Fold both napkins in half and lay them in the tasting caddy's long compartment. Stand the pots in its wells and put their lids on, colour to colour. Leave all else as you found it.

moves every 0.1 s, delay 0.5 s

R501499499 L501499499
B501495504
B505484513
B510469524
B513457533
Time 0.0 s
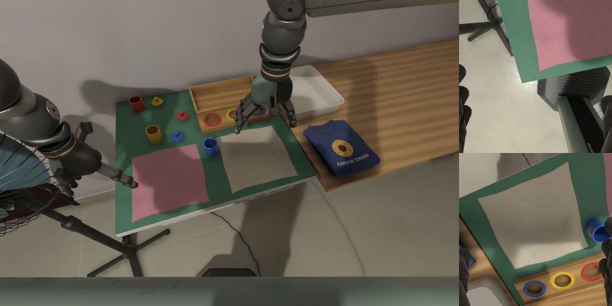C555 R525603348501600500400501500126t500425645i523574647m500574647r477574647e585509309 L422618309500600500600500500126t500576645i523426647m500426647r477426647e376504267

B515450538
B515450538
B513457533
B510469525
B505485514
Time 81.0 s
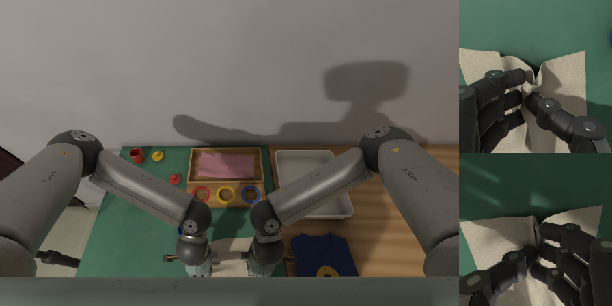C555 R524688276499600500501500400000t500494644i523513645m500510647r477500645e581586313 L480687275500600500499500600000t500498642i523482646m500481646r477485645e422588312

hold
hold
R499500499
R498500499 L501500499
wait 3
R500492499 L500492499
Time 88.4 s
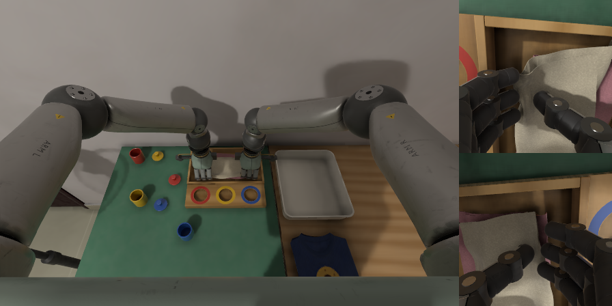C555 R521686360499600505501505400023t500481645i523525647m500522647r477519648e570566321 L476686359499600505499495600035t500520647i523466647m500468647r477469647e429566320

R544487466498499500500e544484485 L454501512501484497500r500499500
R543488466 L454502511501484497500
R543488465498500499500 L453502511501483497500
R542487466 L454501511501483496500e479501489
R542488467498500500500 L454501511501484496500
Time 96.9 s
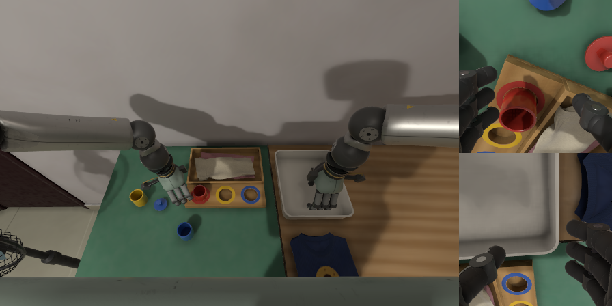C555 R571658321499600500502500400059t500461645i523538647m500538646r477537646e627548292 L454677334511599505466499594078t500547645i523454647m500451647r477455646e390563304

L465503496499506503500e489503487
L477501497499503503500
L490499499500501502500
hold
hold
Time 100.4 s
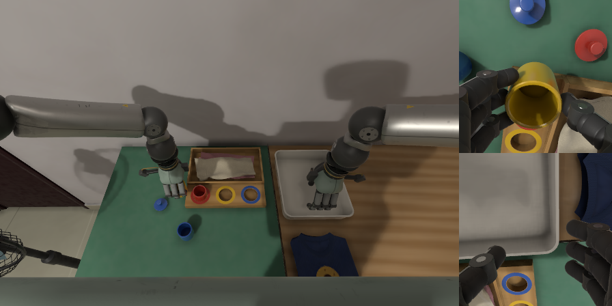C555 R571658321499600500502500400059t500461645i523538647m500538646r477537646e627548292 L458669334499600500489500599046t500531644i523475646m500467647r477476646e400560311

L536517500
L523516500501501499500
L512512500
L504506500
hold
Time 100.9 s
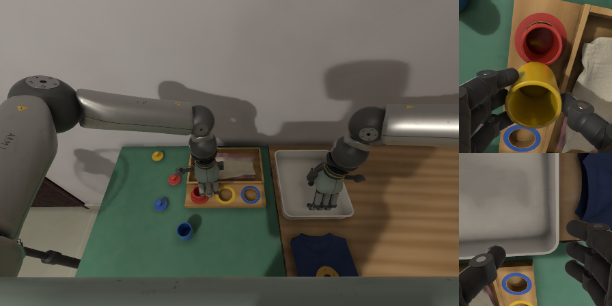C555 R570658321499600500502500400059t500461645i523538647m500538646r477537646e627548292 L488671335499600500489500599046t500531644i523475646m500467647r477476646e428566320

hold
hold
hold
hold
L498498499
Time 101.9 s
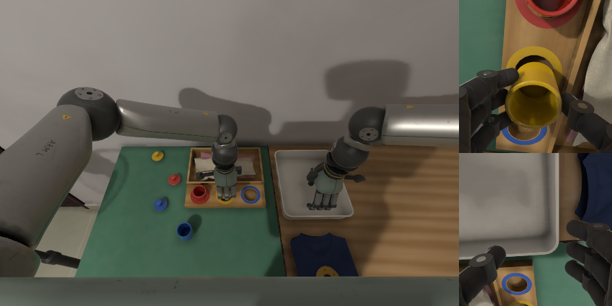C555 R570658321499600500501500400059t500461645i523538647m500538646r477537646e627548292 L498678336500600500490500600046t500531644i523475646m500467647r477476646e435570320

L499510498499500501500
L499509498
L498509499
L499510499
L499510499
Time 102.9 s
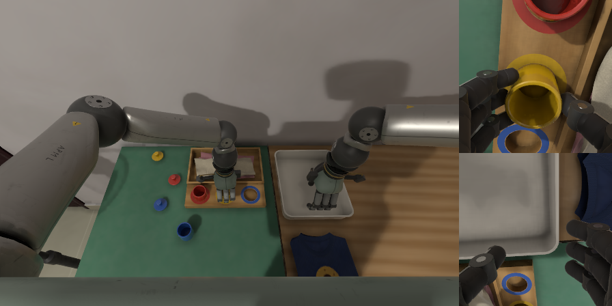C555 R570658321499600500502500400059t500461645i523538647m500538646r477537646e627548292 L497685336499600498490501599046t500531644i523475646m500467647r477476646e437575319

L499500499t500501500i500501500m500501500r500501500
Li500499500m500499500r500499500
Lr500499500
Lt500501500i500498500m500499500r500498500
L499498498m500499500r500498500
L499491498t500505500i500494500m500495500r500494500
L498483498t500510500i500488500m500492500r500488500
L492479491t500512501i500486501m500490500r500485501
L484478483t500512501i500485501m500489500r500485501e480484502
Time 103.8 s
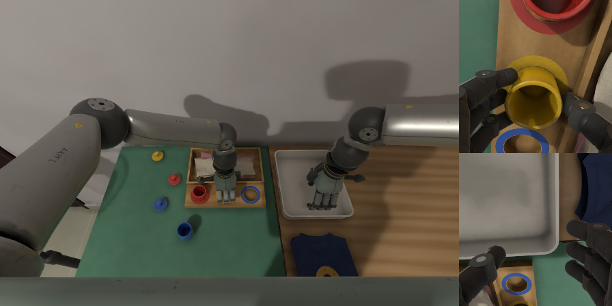C555 R570658321499600500502500400059t500461645i523538647m500538646r477537646e627548292 L497686336499600498490501599050t500533644i523474646m500465647r477475646e438575319

L474486474t500509500i500489500r500489500
L467495467t500505500m500496500
L464500464m500500499r500497500
L463501464500500500500m500502500
L464503464
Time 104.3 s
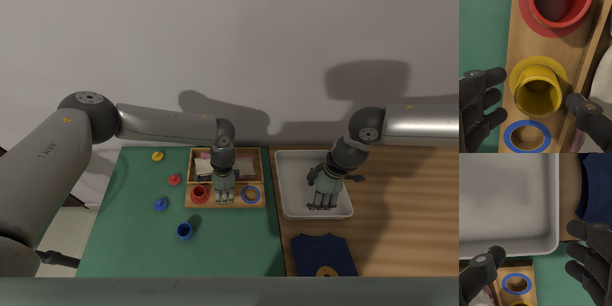C555 R570658321499600500502500400059t500461645i523538647m500538646r477537646e627548292 L494678332499600499490501599071t500544645i523459647m500455647r477460647e431570320

L466505464
L468506467500500500500
L472506472
L479505478
L486503486500500500500
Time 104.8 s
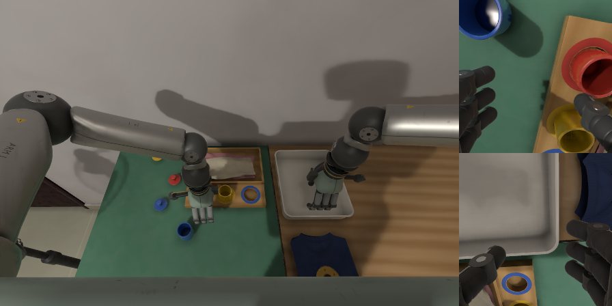C555 R571658321499600500502500400059t500461645i523538647m500538646r477537646e627548292 L475677314499600499490500599078t500548645i523453646m500453647r477453647e412570315

L494501493
hold
hold
hold
hold
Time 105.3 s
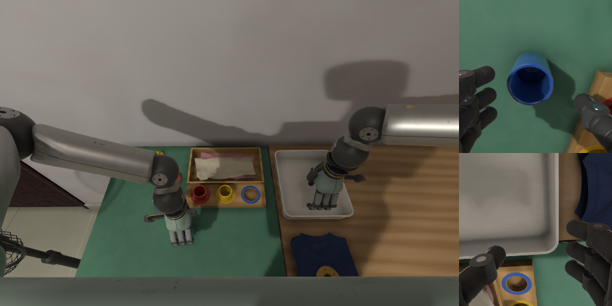C555 R571658321499600500502500400059t500461645i523538647m500538646r477537646e628548292 L463680301499600500490500599077t500548645i523453646m500453647r477453647e400572309

hold
L499507500t500497500i500504500m500503500r500504500
L500514500t500493500i500507500m500507500r500507500e503507500
L500516499t500490500i500510500m500510500r500510500e504508500
L500514499t500490500i500511500m500511500r500511500e504507500
L499509499t500490500i500512500m500511500r500512500
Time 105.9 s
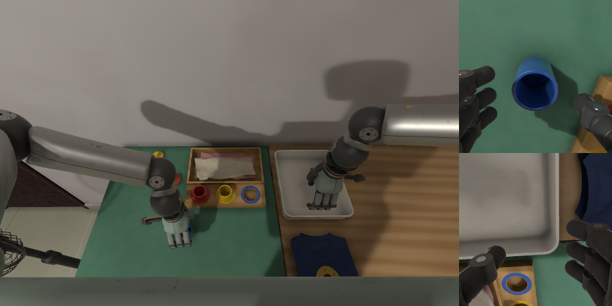C555 R571658321499600500502500400059t500461645i523538647m500538646r477537646e627548292 L462680300499600500490500599077t500548645i523453646m500453647r477453647e399572308

Lt500490500i500512500m500511500r500512500
Lt500490500i500505500m500501500r500505500
Lt500495500i500505500r500505500
Lt500496499i500501500m500504499r500501500
Lt500493498i500503499m500510498r500503499
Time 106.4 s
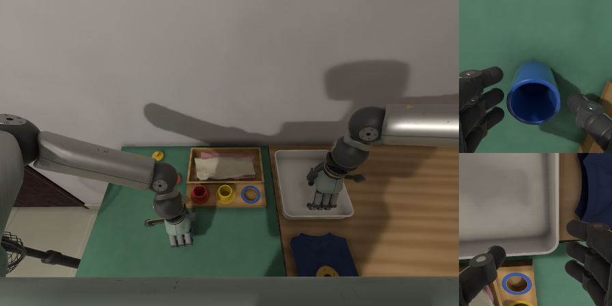C555 R571658321499600500502500400059t500461645i523538647m500538646r477537646e627548292 L462687300499600500490500599057t500539645i523464646m500464647r477464647e400576308

Lt500489497i500504499m500512498r500505499
L500498499r500504499
L503491500t500488497i500505499m500514498r500506499
L509484504t500488497
L521481512t500487497
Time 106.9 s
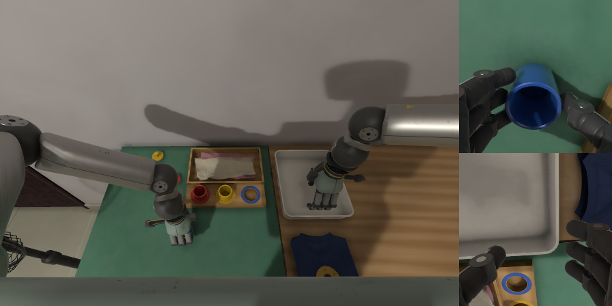C555 R571658321499600500502500400059t500461645i523538647m500538646r477537646e627548292 L462688300499600500490500599048t500532645i523473646m500466647r477473647e400576308

L534480520m500514497
L541480524
L543480525
L544480525e540487516
L543481524
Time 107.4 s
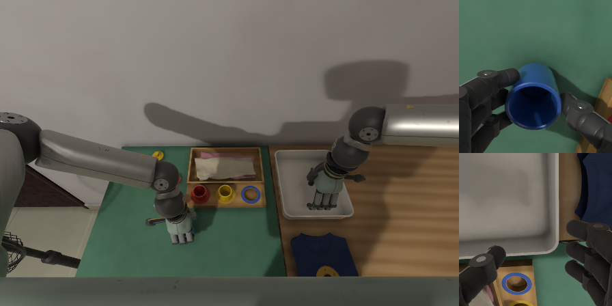C555 R571658321499600500502500400059t500461645i523538647m500538646r477537646e628548292 L465683302499600500490500599046t500531645i523476646m500467647r477475646e404573311

L544483525
L544487526501500499500
L544495526
L544504526
L540512523
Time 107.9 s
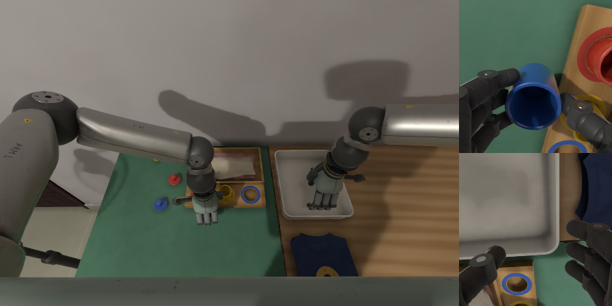C555 R570658321499600500502500400059t500461645i523538647m500538646r477537646e627548292 L488673315499600500490500599046t500531645i523476646m500467647r477476646e425568319

L534516520
L523515514
L513511508
L504506503
L500501500
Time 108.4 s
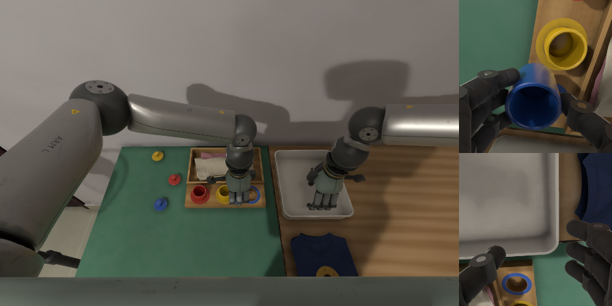C555 R570658321499600500502500400059t500461645i523538647m500538646r477537646e627548292 L513671330499600499490500599046t500531645i523476646m500467647r477476646e450569321

hold
hold
L499503499500500500500
L499508499499500501500
L499510498
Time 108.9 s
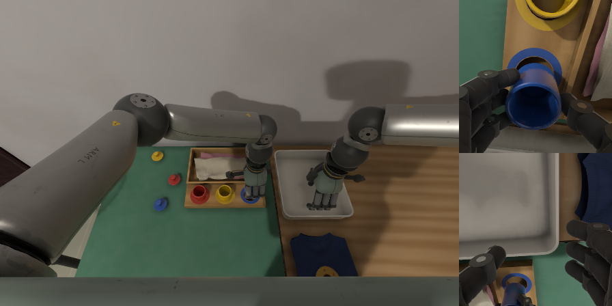C555 R570658321499600500502500400059t500461645i523538647m500538646r477537646e627548292 L522678336499600500490500599046t500531645i523476646m500467647r477476646e459572318

L499510498
L498510499500500500500
L498510499
L499509499
L499508499
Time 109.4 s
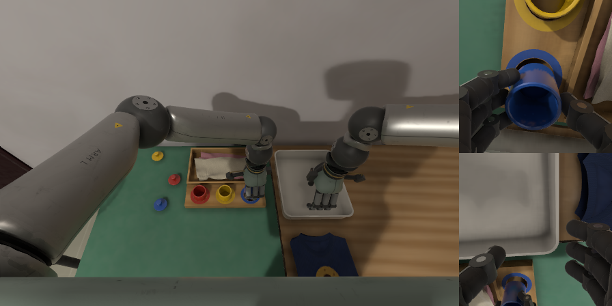C555 R570658321499600500502500400059t500461645i523538647m500538646r477537646e627548292 L522680336499600499490501599046t500531645i523476646m500467647r477476646e461574317

L499504499
hold
hold
Lt500490498i500502500m500511498r500503499
L499500498t500497500i500501500m500504500r500501500
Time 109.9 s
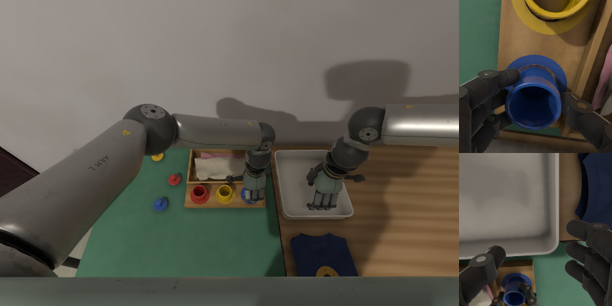C555 R570658321499600500502500400059t500461645i523538647m500538646r477537646e627548292 L522686336499600498490501599046t500531645i523476646m500467647r477476646e462577316

Lt500501500i500499500m500499500r500499500
hold
Li500499500m500499500r500499500
L499498499t500501500i500498500m500499500r500499500
L499492499t500503500i500497500m500497500r500496500
L499486499t500507499i500491500m500494499r500491500
L499484499t500509500i500487501m500492500r500487501
L499486499t500506500m500495500r500490500
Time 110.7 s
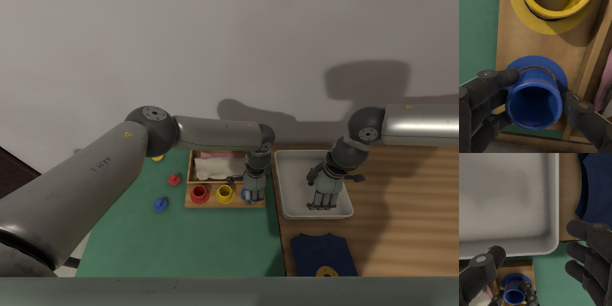C555 R570658321499600500502500400059t500461645i523538647m500538646r477537646e627548292 L522686336499600499490501599049t500533645i523476646m500466647r477475646e462577316

L499491499m500498500
Li500497500m500501500
Lm500502500
Lr500499500
L497498498t500498500i500502500r500502500
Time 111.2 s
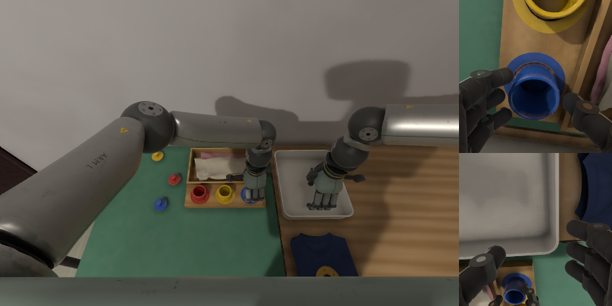C555 R570658321499600500502500400059t500461645i523538647m500538646r477537646e627548292 L522681336499600499490501599062t500539645i523466646m500459647r477465647e461574318

L491494498t500495500i500506500m500504500r500505500
L482490497499500500500t500491500i500509500m500508500r500509500
L468492496t500489500i500510500m500510500r500510500e470491507
L454496495t500495500i500505500m500505500r500505500e459491507
L447499493t500495500i500504500m500505500r500505500
L444499493499500499500i500501500m500502500r500501500
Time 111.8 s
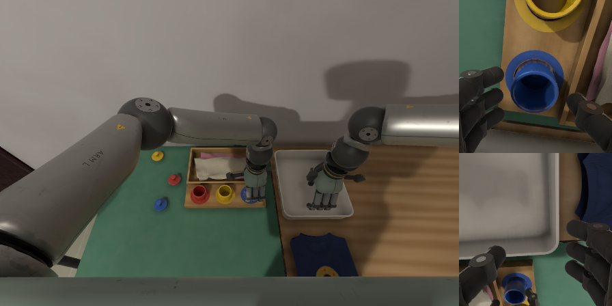C555 R570658321499600500502500400059t500461645i523538647m500538646r477537646e627548292 L521679336499600499490501599062t500540645i523462647m500460647r477462646e458573318

L444500493t500493498i500503499m500504499r500503499
L445499493499500500500t500498500i500501500m500503500r500501500
L445499493t500496499i500502500m500503499r500502500
L445499493499500500500t500501501i500500501m500501500r500500501
L444500493
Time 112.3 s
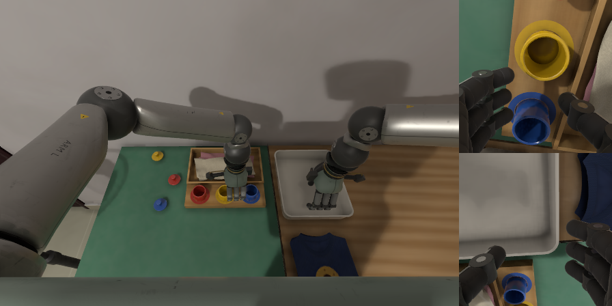C555 R570658321499600500502500400059t500461645i523538647m500538646r477537646e627548292 L500677333499600498490502599044t500531645i523472647m500470647r477472646e434569320

L444501494499500500500e456491482
L445505494498500500500t500501500e461492481
L447509493
L450514494
L455517495
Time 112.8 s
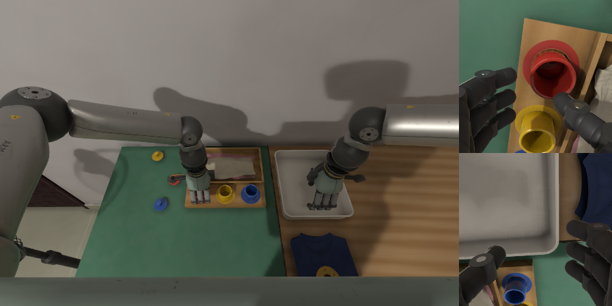C555 R571658321499600500501500400059t500461645i523538647m500538646r477537646e627548292 L470677330500600496490504599037t500527645i523473647m500473646r477473647e407566314

L467515496
L479509496
L490504498499500500500
hold
hold
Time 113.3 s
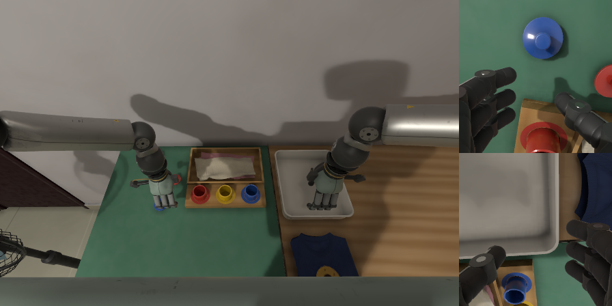C555 R571658321499600500502500400059t500461645i523538647m500538646r477537646e628548292 L441682327500600494490505599038t500529645i523473647m500473646r477473647e388565302

hold
hold
hold
hold
hold
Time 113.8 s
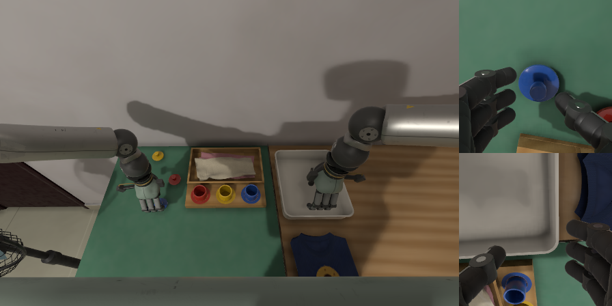C555 R571658321499600500502500400059t500461645i523538647m500538646r477537646e628548292 L433686326500600493490507599038t500529645i523473647m500473646r477473647e386566300

L501499499
hold
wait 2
L500506501t500497500i500505500m500503500r500504500
L500513502t500493500i500508500m500507500r500508500
L499515501t500490500i500511500m500510500r500510500
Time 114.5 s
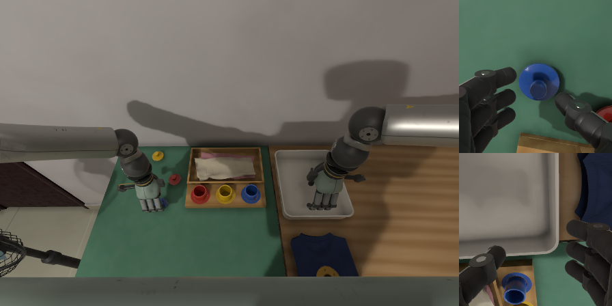C555 R571658321499600500502500400059t500461645i523538647m500538646r477537646e627548292 L434686326500600493490507599038t500529645i523473647m500473646r477473647e386566300

L499513499t500488500i500506500m500511500r500511500
L500507499t500495500i500506500m500505500r500506500
L500502499501500500500t500495500i500505500m500505500r500505500
Lt500498499i500503499m500501499r500501499
Lt500495498i500503499m500503499r500502499
Lt500494498r500502499
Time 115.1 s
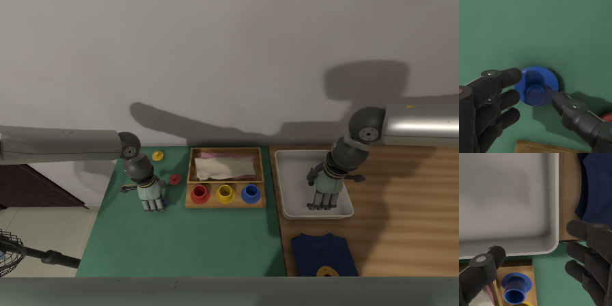C555 R571658321499600500502500400059t500461645i523538647m500538646r477537646e627548292 L434691327500600493490507599024t500522645i523481647m500480647r477481647e388570301

Lt500495498i500502499m500504499r500502499
Lt500498500i500501500r500501500
L500498499
L503491499
L508483500
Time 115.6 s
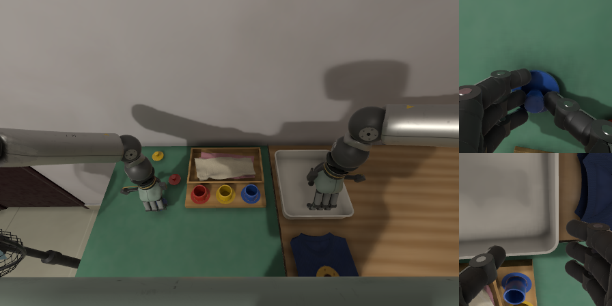C555 R571658321499600500501500400059t500461645i523538647m500538646r477537646e627548292 L434693327500600494490506599015t500516644i523487646m500483647r477487646e388570301

L521478501e509489510
L533475502
L541473503t500496499r500501500
L545473503t500495498i500501499
L547478503m500505499
L548483504t500495498i500502499r500502499
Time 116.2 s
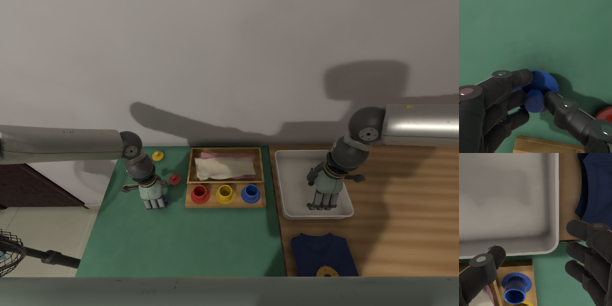C555 R571658321499600500502500400059t500461645i523538647m500538646r477537646e628548292 L438687328500600494490506599016t500517645i523488646m500483647r477488646e389567302

L550490504t500495498m500506498e541500520
L551496504m500507498e544502518
L551499504e545504515
L551499504
L551499504500500499500t500497499i500499500m500506498r500499500
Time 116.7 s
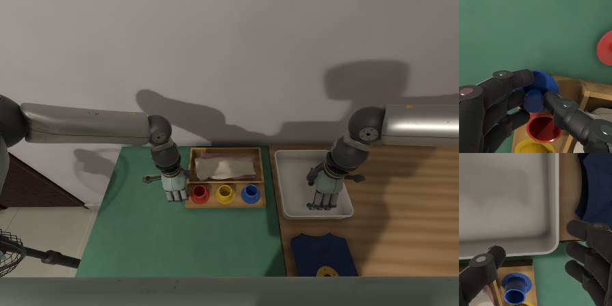C555 R571658321499600500502500400059t500461645i523538647m500538646r477537646e627548292 L462674330500600494490506599015t500516645i523489645m500483647r477489646e403564312

L551499504t500499500i500499501m500505499r500499501
L550499503
L550499504
L547499504t500497499
L541499503
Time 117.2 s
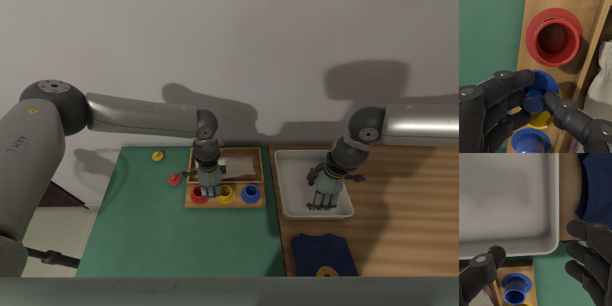C555 R570658321499600500502500400059t500461645i523538647m500538646r477537646e627548292 L491673333500600494490506599015t500516645i523490645m500483647r477490645e428566320

L529501501
L516502500
L506501500
hold
hold
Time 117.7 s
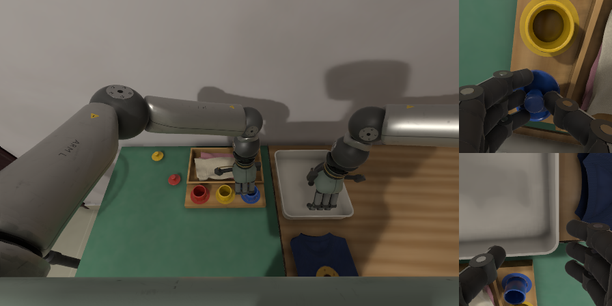C555 R570658321499600500502500400059t500461645i523538647m500538646r477537646e627548292 L517673335500600493490507599015t500517645i523489646m500483647r477489646e454569320

hold
hold
hold
hold
L498499499
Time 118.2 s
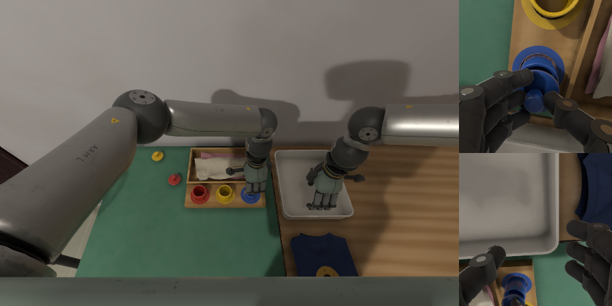C555 R570658321499600500502500400059t500461645i523538647m500538646r477537646e627548292 L522674336500600493490507599015t500517645i523489646m500483647r477489646e459570319

hold
hold
hold
L498501500496500500500
L498504501492500499500
L498507501493500499500
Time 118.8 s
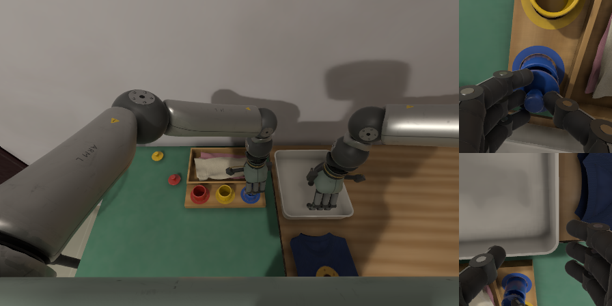C555 R570658321499600500501500400059t500461645i523538647m500538646r477537646e627548292 L522674336500600494490506599015t500517645i523489646m500483647r477489646e459570319

L498508500496500499500
L498507499
L499506499500500500500
hold
L499503498t500499500m500507497
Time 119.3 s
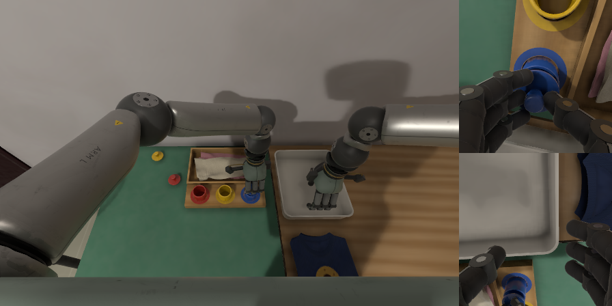C555 R570658321499600500502500400059t500461645i523538647m500538646r477537646e627548292 L522676336501599485490515598015t500517645i523489646m500483647r477489646e461572318

Lt500499500m500508497
Lt500498500m500509497
Lm500507498
L498502498t500499500m500502499
L498501498t500501500m500499500
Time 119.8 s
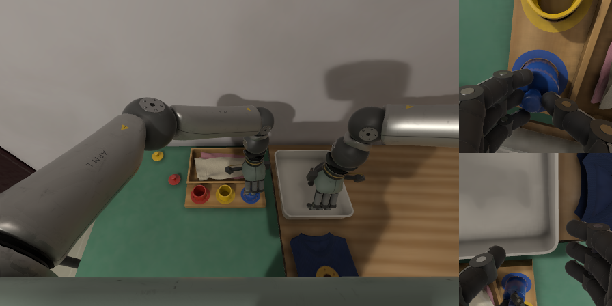C555 R570658321499600500502500400059t500461645i523538647m500538646r477537646e627548292 L522678337501599484490516598015t500515644i523489646m500482648r477489646e463573318

Li500499500r500499500
L499499498t500502500i500498500r500498500
L498491497t500503501m500499500
L496482498t500505501i500496500m500497500r500496500
L482480503t500508500i500491500m500495499r500491500
L466483506501501500500t500511500i500488500m500493499r500488500
L453490510502502500500t500510500i500489500r500489500e460487508
L447499511
L446504511501501500500m500499499
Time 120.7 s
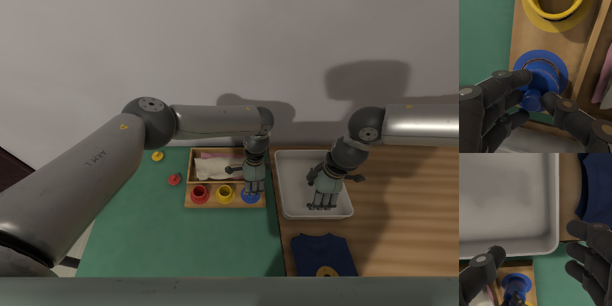C555 R570658321499600500502500400059t500461645i523538647m500538646r477537646e627548292 L521676336501599484490516598019t500516644i523487646m500480648r477487646e460571318

L447506510502502500500
L446506511502502500500
L446506511502502500500
L445507511502502501500
L446507511502502501500
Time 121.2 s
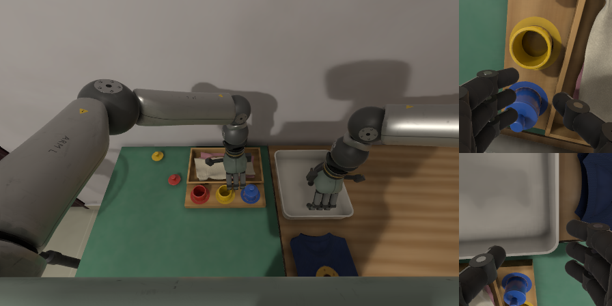C555 R570658321499600500502500400059t500461645i523538647m500538646r477537646e627548292 L500671341501599486492514599037t500528644i523474646m500473647r477474646e439566321

L447508511502502500500
L447510511502501500500e473498491
L451513510502501500500e479500492
L456515510502501500500
L471516506502501500500
